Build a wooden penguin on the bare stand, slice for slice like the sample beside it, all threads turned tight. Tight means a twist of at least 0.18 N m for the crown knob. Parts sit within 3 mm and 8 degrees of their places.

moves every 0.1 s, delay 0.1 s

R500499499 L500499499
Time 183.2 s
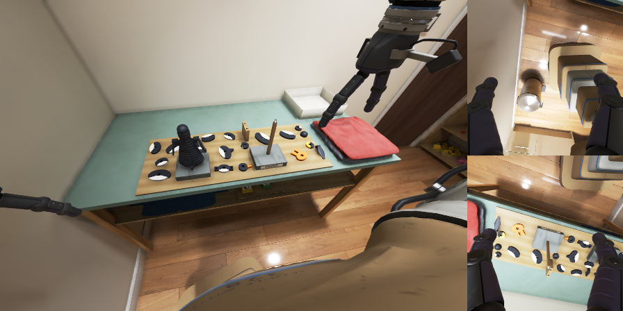C547 R568552330500600500409500458126t500426646i500574647e601481284 L405580277500600500590500543126t500575646i500426647e387498226 E475547

hold
R502498499501501501500
R505498499501502502500
R509498499502504503500
R512497499503505504500
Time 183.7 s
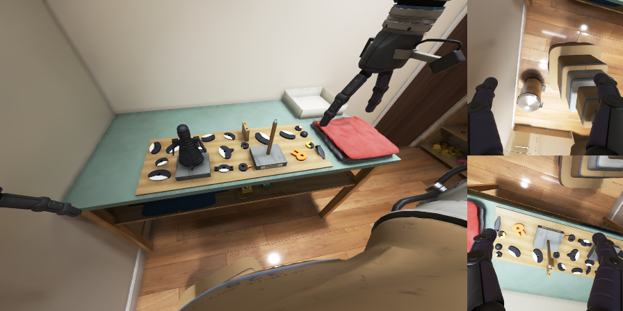C547 R569552331498600501409499459126t500426646i500574647e602482283 L405580277500600500590500543126t500575646i500426647e387498226 E475547

R514498498503506506500e517508490
R515499498503507507500e520511488
R516501498503508508500e523515488
R516503499503508510500e525519489
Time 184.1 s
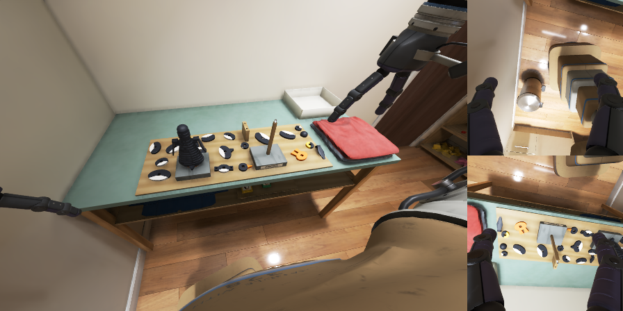C547 R575552331489599506406491468126t500426646i500574647e610486279 L405580277500600500590500543126t500575646i500426647e387498226 E475547

R515505498503508511500e528524489
R513508498503508512500e529528490
R510511498502507513500
R504513499502506513500
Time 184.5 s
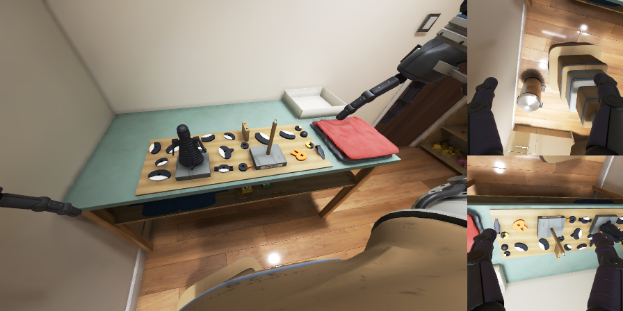C547 R580555331472595512405475479126t500426646i500574647e622497273 L405581277500600500590500543126t500575646i500426647e387498226 E475547

R498514500501504514500
R491515501501502514500
R485515503501500513500e516543511
R477514504501497513500e512545519
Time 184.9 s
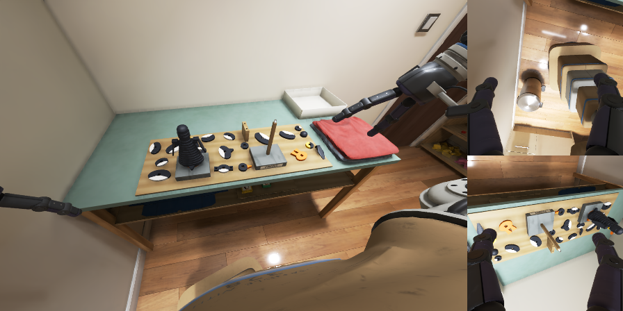C547 R578562332454587515412456483126t500426646i500574647e633514273 L405581277500600500590500543126t500575646i500426647e386498227 E475547

R471511504501495511500e506540525
R465508503502492509500e501536530
R461505502504489508500e496531532
R458502501505486506500e491524536
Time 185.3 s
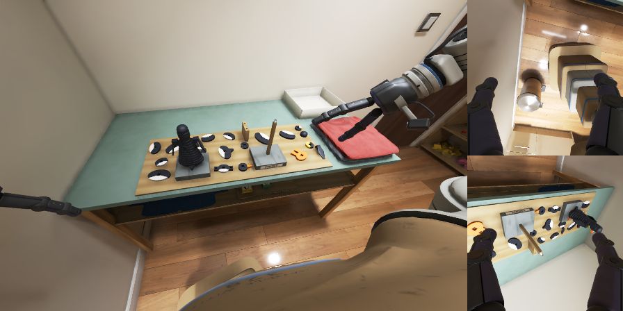C547 R564566334439578512422443474126t500426646i500574647e636531282 L405580277500600500590500543126t500575646i500426647e387498226 E475547

R458500498507481503500e486514539
R459500495509476501500e482508538
R461501492512471500500e479502536
R467503491513469498500e479497533 L500499498
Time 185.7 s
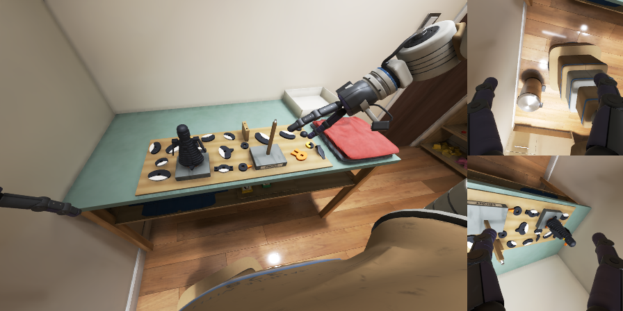C547 R547567333434575500437445446126t500426646i500574647e630538298 L405581277500600500590500543126t500575646i500426647e387498226 E475547

R472503490514468497500e480485526
R479503491514469496500e481479521
R486503493514471495500e481476517
R490503495514473493500e481474515
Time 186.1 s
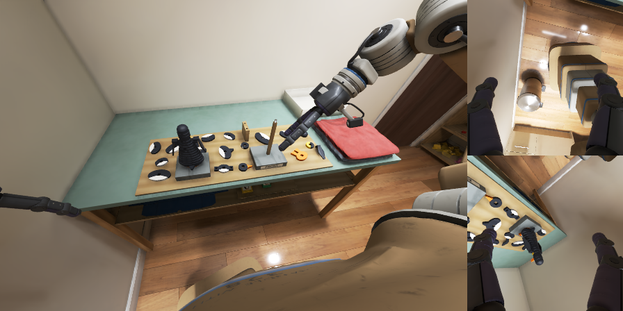C547 R536569329441580486469462413126t500426646i500574647e622533310 L405580277500600500590500543126t500575646i500426647e387498226 E475547

R495502497514476493500e483472509
R500502500513478492500e484472506
R504501502512481492500e485472502
R507499503511484492500e487473499
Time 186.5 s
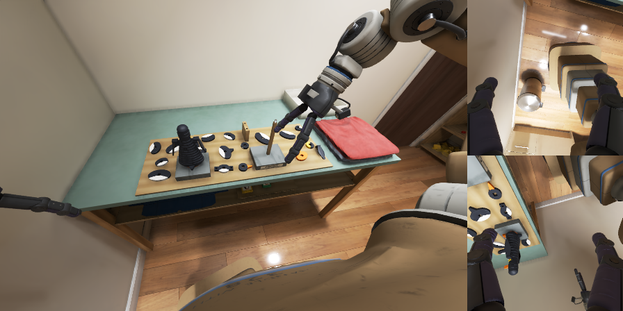C547 R535571329456588484499482402126t500426646i500574647e614522314 L405580277500600500590500543126t500575646i500426647e387498226 E475547

R509498504509486493500e489475496
R510497505508488493500e490476495
R510497505507491494500e491479494
R510496504506493494500e493483495
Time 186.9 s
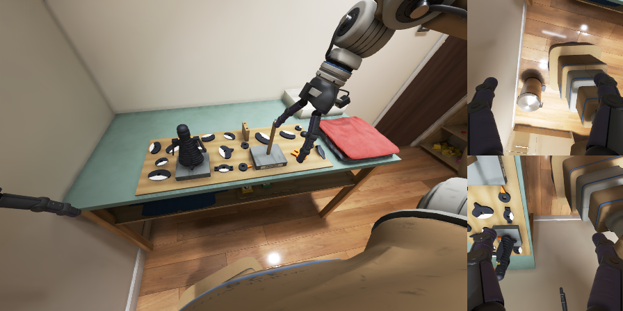C547 R540571331468594488518494402126t500426646i500574647e610511312 L405580277500600500590500543126t500575646i500426647e387498226 E475547

R510496504505494495500e494486495
R507496503504495496500e495489496
R505497501503497498500e496492497
R503498500502499499500
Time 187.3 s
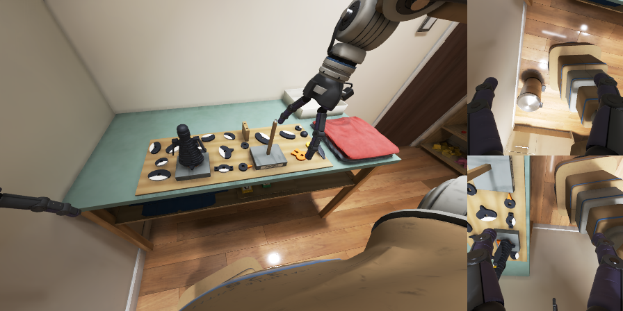C547 R543570333474596492526499403126t500426646i500574647e608505309 L405580277500600500590500543126t500575646i500426647e387498226 E475547

hold
hold
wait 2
R500498498
R500497497
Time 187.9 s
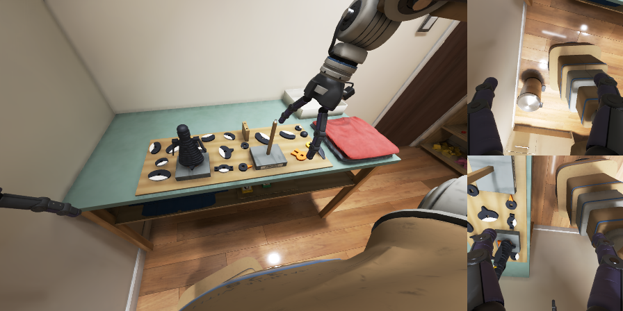C547 R544570334475597493526500403126t500426646i500574647e609504309 L405580277500600500590500543126t500575646i500426647e387498226 E475547

hold
hold
hold
R499496499e497503507 L500496499e497504503
R499489499e497508515 L500489499e491507506
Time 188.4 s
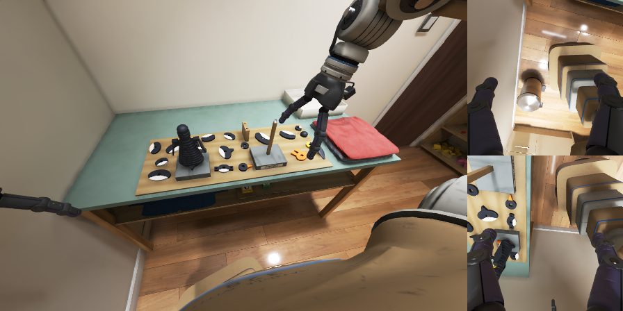C547 R544570333475596493526500403126t500426646i500574647e609504309 L405580277500600500590500543126t500575646i500426647e387498226 E475547

R500481498e497500514 L500482499e488506509
R501477498e497486507 L500478499e492496507
R500479498e497480503 L500480498e498486504
R500485498e497483502 L500485498e500486503
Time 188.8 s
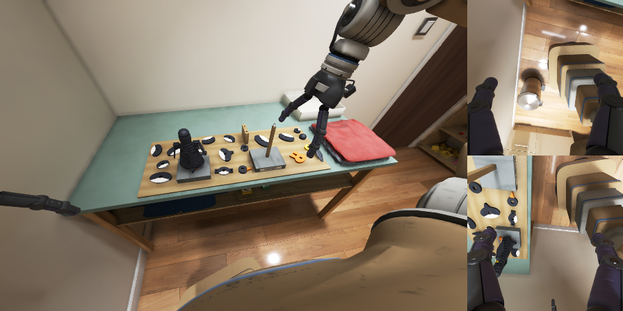C547 R544569334475596493526500403126t500426646i500574647e608509313 L405580277500600500590500543126t500575646i500426647e383504228 E475547

R500493499 Le500493502
hold
hold
hold
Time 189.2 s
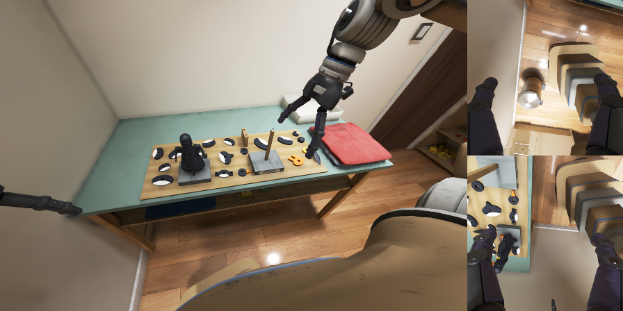C547 R544570334475596493526500403126t500426646i500574647e608510313 L405581277500600500590500543126t500575646i500426647e382505229 E475547

hold
B502497496
B505490487
B510480474
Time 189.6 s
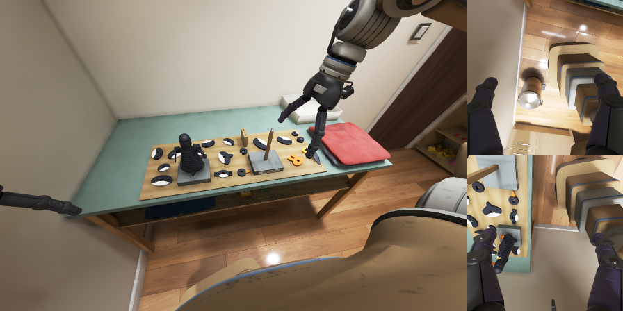C547 R544570334475597493526500403126t500426646i500574647e608510314 L405581277500600500590500543126t500575646i500426647e383505230 E475547

B515470461
B519460449
B522453441
B525447433
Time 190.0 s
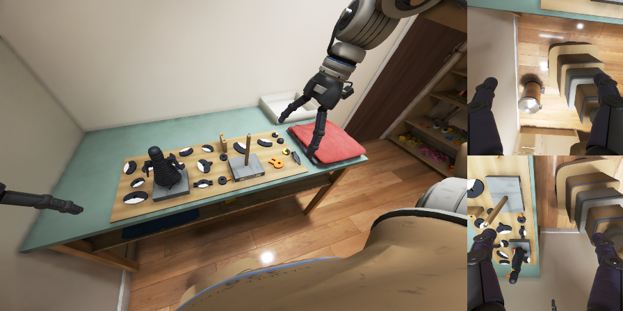C547 R544570335475597493526500403126t500426646i500574647e605510314 L405581278500600500590500543126t500575646i500426647e382505225 E475547

B527442426
B527440424
B528439423
B528439423
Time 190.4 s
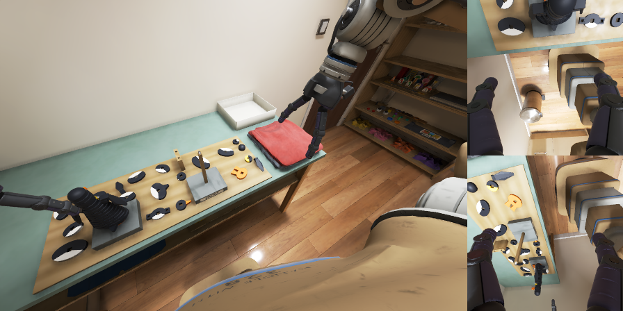C547 R544570334475597493526500403126t500426646i500574647e604510313 L405581277500600500590500543126t500575646i500426647e381505222 E475547

B525445430
B523449436
B521457445
B517466455
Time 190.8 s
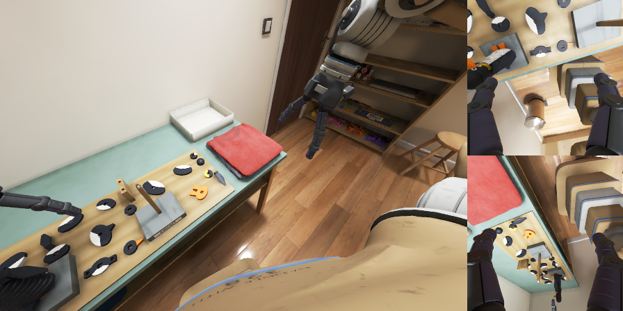C547 R544570334474596493526500403126t500426646i500574647e605510312 L405580277500600500590500543126t500575646i500426647e381505223 E475547

B512476468
B507485481
hold
hold
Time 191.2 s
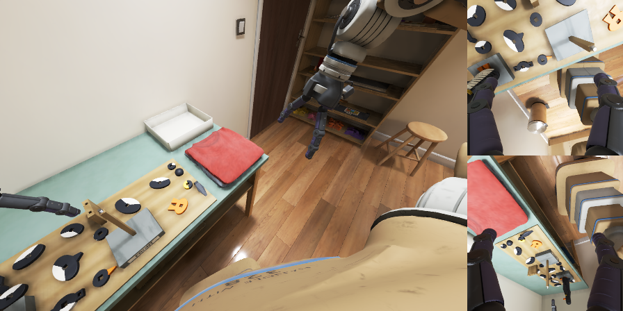C547 R543570333475596493526500403126t500426646i500574647e607510312 L404580276500600500590500543126t500575646i500426647e381505227 E475547

hold
hold
hold
hold
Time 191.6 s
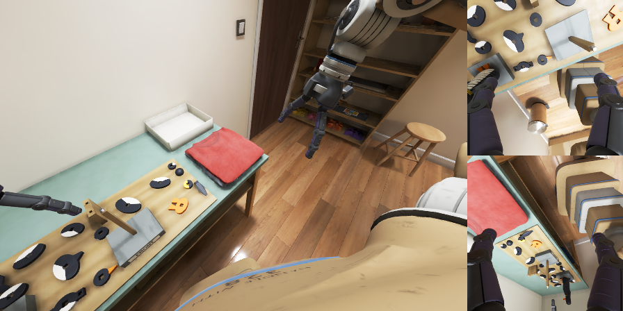C547 R544570334475596493526500403126t500426646i500574647e608510313 L405581277500600500590500543126t500575646i500426647e383505229 E475547

hold
hold
E505501
E526503
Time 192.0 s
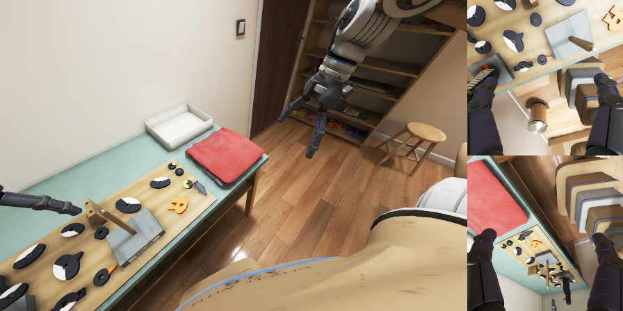C547 R544570334475596493526500403126t500426646i500574647e608510313 L405581277500600500590500543126t500575646i500426647e383505229 E475547

E557507
E591511
E616514
E625515
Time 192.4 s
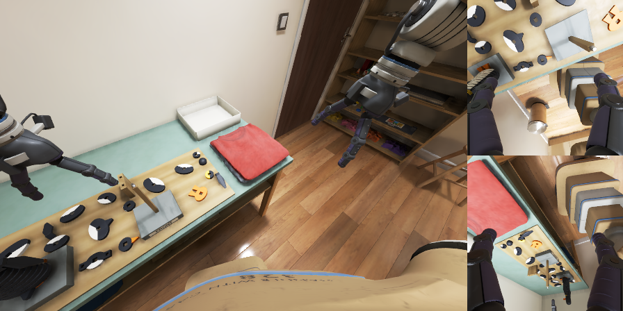C549 R568569321474596500501500400126t500426646i500574647e625509285 L419580301500600500598500519126t500575646i500426647e386504260 E490548

E617514
E592511
E556506
hold
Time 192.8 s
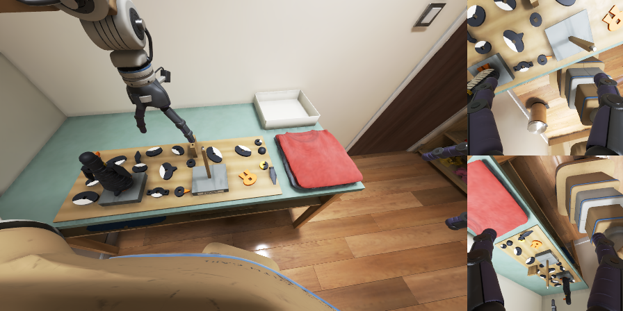C552 R601568283477597512456500410126t500426646i500574647e635508225 L459579332500600500596500472126t500575646i500426647e411504311 E517552

hold
hold
hold
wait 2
L506505494499498500500t500493500i500507500e506498501
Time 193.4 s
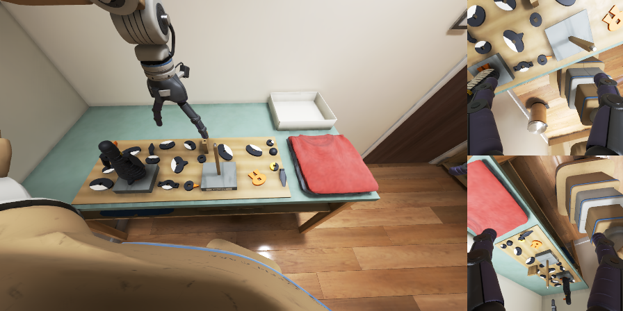C552 R604568277477596513450500413126t500426646i500574647e635508217 L465579335500600500594500467126t500575646i500426647e416503316 E520552

L514512489498496501500t500488500i500512500e515496503
L522520483497492501500t500489500i500512500e524495504
L529526479496489501500t500491500i500511500e530500507
L534531474494485501500t500493500i500511500e535511513
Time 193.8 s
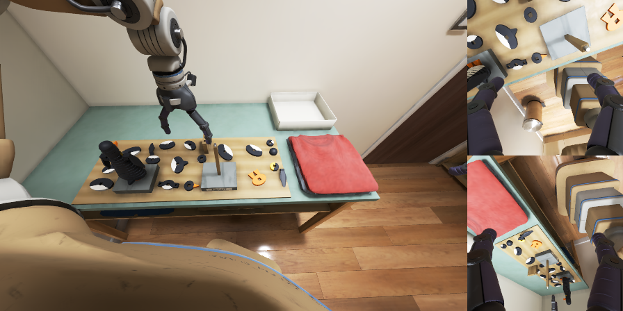C552 R604568277477597513450500413126t500426646i500574647e635508217 L471584331499600497596500473111t500564646i500437647e421502317 E520552

L538534473493482500500i500510500e536521517
L540536477492481499500t500495500i500504500e537528517
L540537482491480499500t500496500i500499500e535532515
L542538490491479498500t500495501i500514500
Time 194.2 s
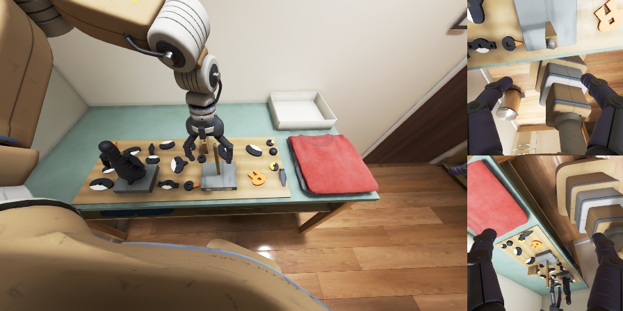C552 R604568277477597513450500413126t500426646i500574647e635508217 L487599321499599487600501497092t500556646i500448647e437509323 E520552

L543539498491479498500t500499500i500502500
L543538508492479497500t500498499
L542537515493479496500t500499499
L541536520493481496500
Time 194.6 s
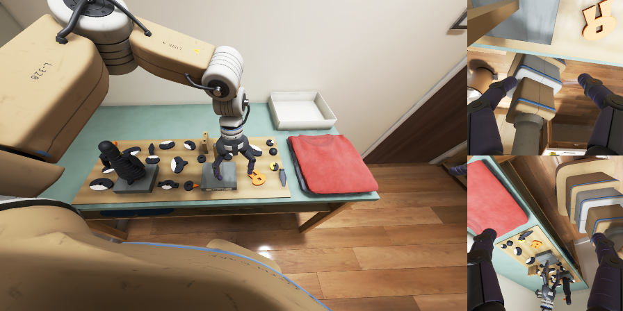C552 R604568277477597513450500413126t500426646i500574647e634508217 L505616319506596474596501527085t500553647i500452647e451525327 E520552

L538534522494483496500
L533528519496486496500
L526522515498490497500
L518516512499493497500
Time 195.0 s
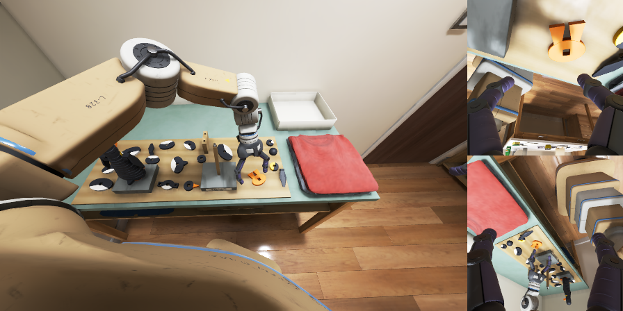C552 R604568277477597513450500413126t500426646i500574647e634508217 L522630327517593467587502549086t500552646i500449647e465540325 E520552

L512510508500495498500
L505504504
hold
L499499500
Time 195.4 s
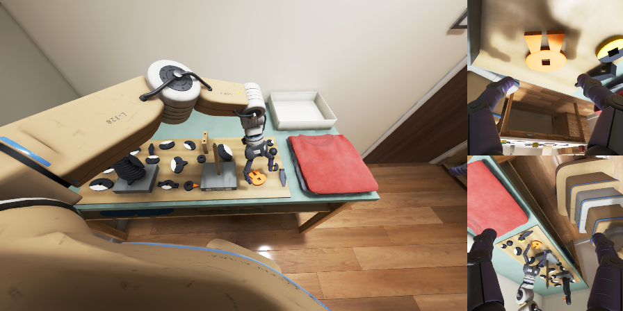C552 R603568277477596513450500413126t500426646i500574647e634508217 L528635331521592467583501555086t500552646i500449647e472546322 E520552

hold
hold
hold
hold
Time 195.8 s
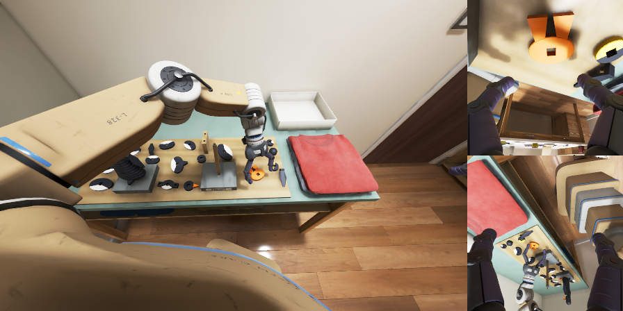C552 R603568277477596513450500413126t500426646i500574647e634508217 L529636331521592467583500556086t500552646i500449647e472546322 E520552

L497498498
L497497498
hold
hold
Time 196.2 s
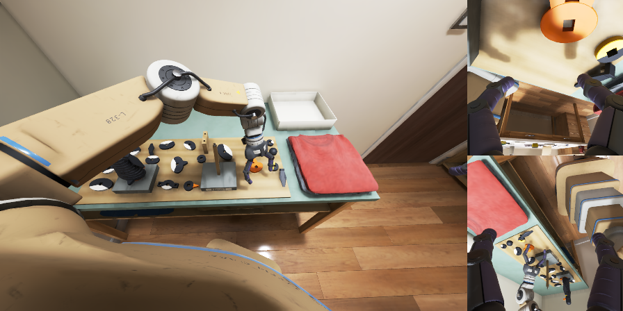C552 R603568277477596513450500413126t500426646i500574647e634508217 L528635331521592468583500556086t500552646i500449647e471546322 E520552

hold
L497493503t500495500i500504500
L496485509t500485500i500519499
L495477515t500493500i500508500
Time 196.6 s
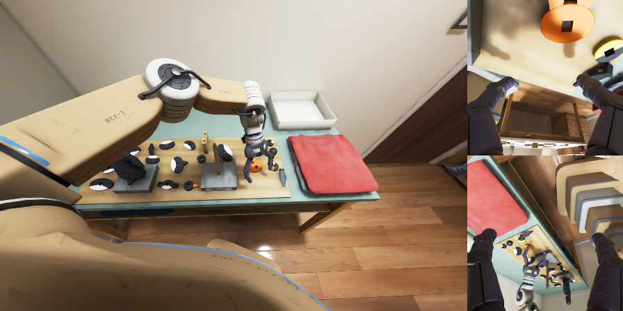C552 R604568277477596513450500413126t500426646i500574647e634508217 L528633332521592468583500556082t500549646i500451647e471545322 E520552

L494473519500501499500t500484499i500523497
L494473519t500507500i500491500
L495476516
L496481512
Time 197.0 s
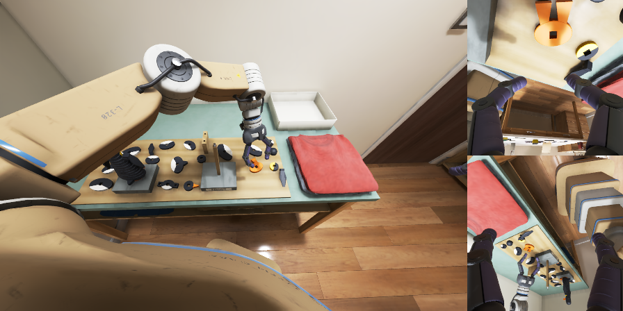C552 R604568277477596513450500413126t500426646i500574647e634508217 L526623341522592467584499555061t500541646i500463647e473540321 E520552

L496487507
L497492503
hold
hold
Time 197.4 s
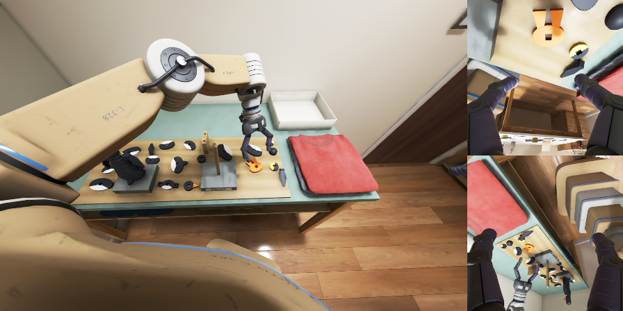C552 R603568277477596513450500413126t500426646i500574647e634508217 L526619344522592467584500555079t500548646i500452647e475537320 E520552

hold
hold
hold
L497500497
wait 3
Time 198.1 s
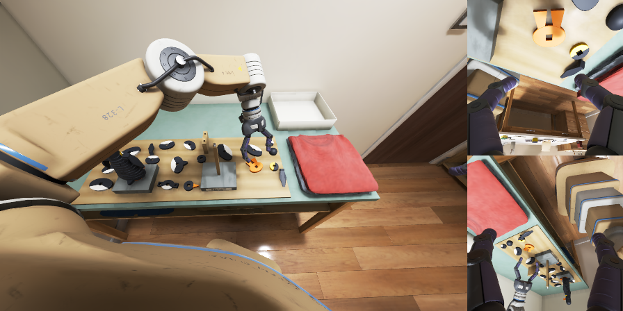C552 R603568277477596513450500413126t500426646i500574647e634508217 L526619344522592467584500555079t500548646i500452647e475538320 E520552

B502500500
B506500500
B509499500
B507499500
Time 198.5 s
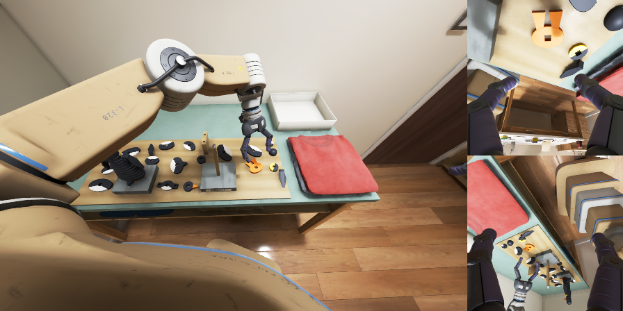C552 R604568277477596513450500413126t500426646i500574647e634508217 L526619344522592467584500555079t500548646i500452647e475538320 E520552

hold
hold
hold
hold
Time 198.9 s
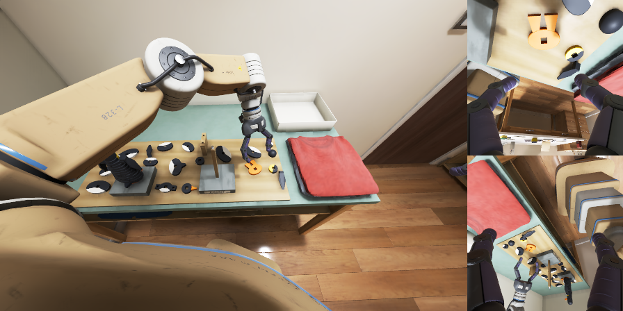C552 R603568277477596513450500413126t500426646i500574647e634508217 L526619344522592467584500555079t500548646i500452647e474537320 E520552

hold
R499500500
R498504499e500506502 L498504498e498504501
R498512498e500514502 L498512498e496509503
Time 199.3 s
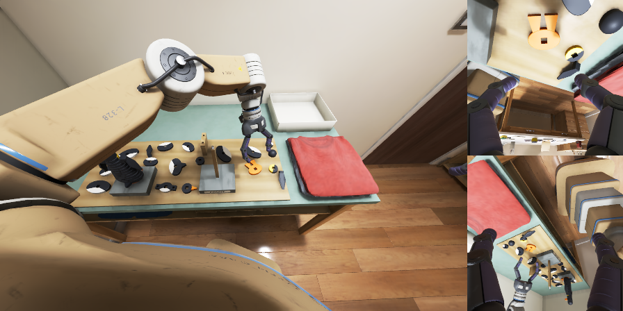C552 R604568277477596513450500413126t500426646i500574647e634508217 L526619344522592467584500555079t500548646i500452647e475537320 E520552

R498520499e501521503 L497520499e496516503
R499524500e502523503 L498524499e498521502
R499523500e501522502 L499523499e499522502
R498521499e500522502 L498521498e499520502
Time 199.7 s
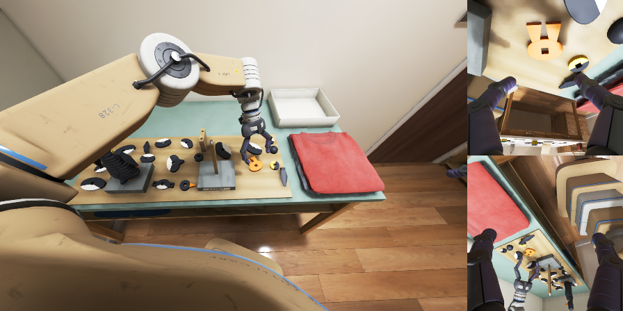C552 R603570276477597513450500413126t500426646i500574647e635508216 L525621343522592467584500555080t500548646i500452647e473535321 E520552

R498518498e500521502 L498518499e499519502
R498511499e499517502 L498511499e499514502
Le500507501
hold
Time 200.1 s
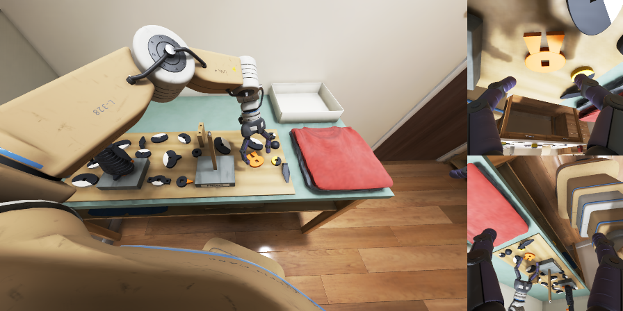C552 R603568276477596513450500413126t500426646i500574647e634508215 L525619342522592467584500555080t500548646i500452647e471533321 E520552

hold
hold
hold
L499499500
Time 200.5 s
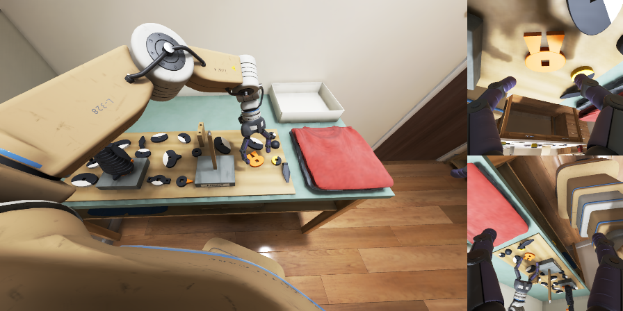C552 R603568276477596513450500413126t500426646i500574647e634509216 L525619342522592467584500555080t500548646i500452647e471533322 E520552

L499499500
hold
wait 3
L498498500
hold
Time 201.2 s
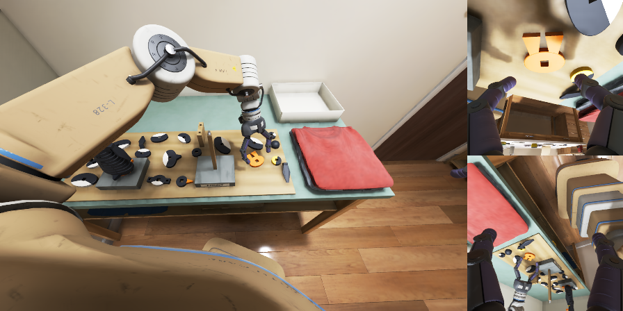C552 R603568276477596513450500413126t500426646i500574647e634509216 L525619342522592467584500555080t500548646i500452647e471533321 E520552

hold
hold
L498508498500500501500
L498516497
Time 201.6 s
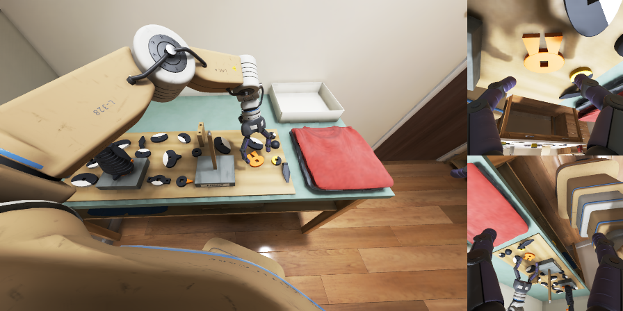C552 R603568276477596513450500413126t500426646i500574647e634509216 L525619343522592467584500555080t500548646i500452647e471533321 E520552

L499517498
L499514498
L498508498
hold
